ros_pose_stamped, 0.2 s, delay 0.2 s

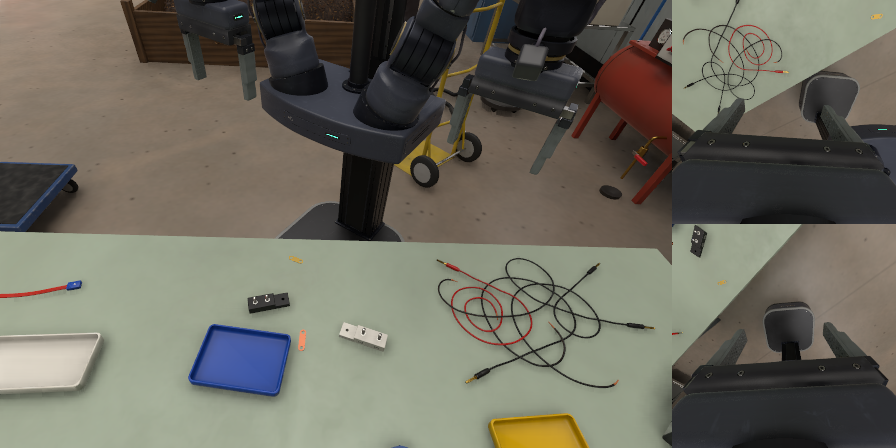R 445 13 271, 0 0 -100, 0 -100 0, 110. L 337 445 262, 0 0 -100, 0 -100 0, 110. Camera 830 495 525, -61 -38 -70, -57 82 5
right_pose: {position: {x: 0.4452, y: 0.0126, z: 0.2709}, orientation: {x: 1.000, y: 0.001, z: 0.000, w: 0.000}}
right_gripper: {position: 0.1100}
left_pose: {position: {x: 0.3371, y: 0.4448, z: 0.2619}, orientation: {x: 1.000, y: 0.000, z: 0.000, w: 0.000}}
left_gripper: {position: 0.1100}

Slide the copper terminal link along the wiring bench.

right_pose: {position: {x: 0.4450, y: 0.0129, z: 0.2713}, orientation: {x: 1.000, y: 0.001, z: 0.000, w: 0.000}}
left_pose: {position: {x: 0.3449, y: 0.4411, z: 0.2570}, orientation: {x: 1.000, y: 0.009, z: -0.001, w: 0.001}}
left_gripper: {position: 0.0700}
